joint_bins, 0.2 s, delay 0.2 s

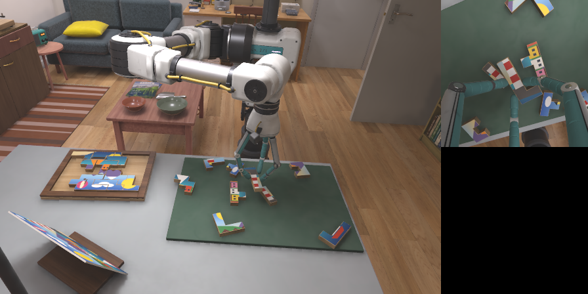R joints 104 23 -91 99 -82 91 27, 474 28 74, 0 1 -100, -66 -75 -1, 27, tips 0 -19 199, 19 11 200, -16 9 199. Torso joints 275. Base. Camera 1127 24 615, -81 -13 -58, -18 98 4

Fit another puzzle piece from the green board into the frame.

129 156 127 137 127 129 112 18 128 128 128 128 128 128 128 128 128 128 128 128 128
